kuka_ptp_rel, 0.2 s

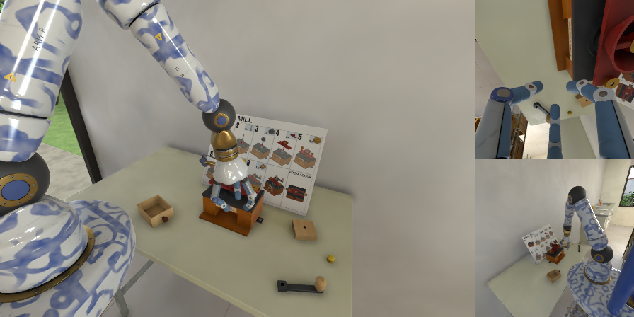R joints -3 26 -33 125 23 24 -13, 417 -200 142, 11 -15 -98, 82 -55 18, 44, tips 0 -30 146, 26 15 146, -26 15 146. Torso joints 586. Base. Camera 7 -428 530, 77 43 -47, 50 -86 3

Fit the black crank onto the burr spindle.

PTP_REL {A1 10.37, A2 0.55, A3 7.27, A4 0.51, A5 -2.48, A6 -4.39, A7 -16.86}
GRIP(44.1)
